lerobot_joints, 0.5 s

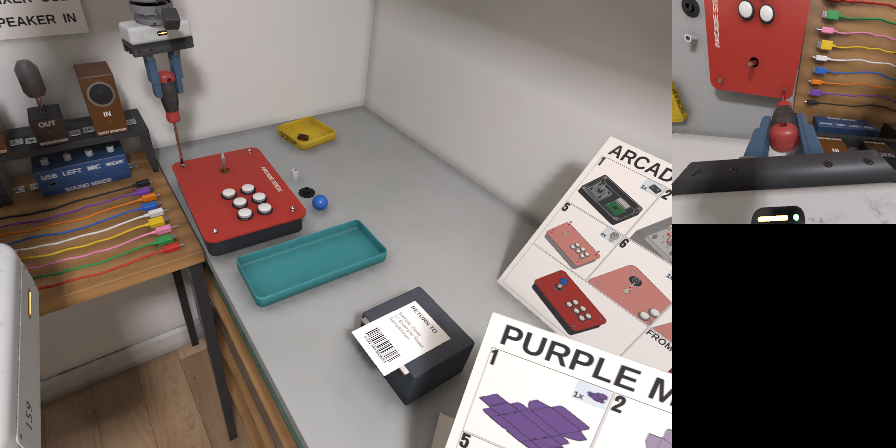R joints -53 40 83 0 57 -51, 430 496 225, 0 0 -100, -97 -24 0, 31. Torso joints 570. Base. Camera 319 -346 554, 40 66 -63, 88 -48 6
{"j1.pos": -53.2, "j2.pos": 40.5, "j3.pos": 82.9, "j4.pos": 0.4, "j5.pos": 56.5, "j6.pos": -51.1, "grip.pos": 28, "t1.pos": 570.2, "forward.pos": 0.0, "left.pos": 0.0, "turn_left.pos": 0.0}

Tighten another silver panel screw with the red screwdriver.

{"j1.pos": -53.1, "j2.pos": 40.1, "j3.pos": 83.8, "j4.pos": 0.4, "j5.pos": 55.6, "j6.pos": 15.0, "grip.pos": 20, "t1.pos": 570.1, "forward.pos": -0.2, "left.pos": 0.0, "turn_left.pos": 0.0}
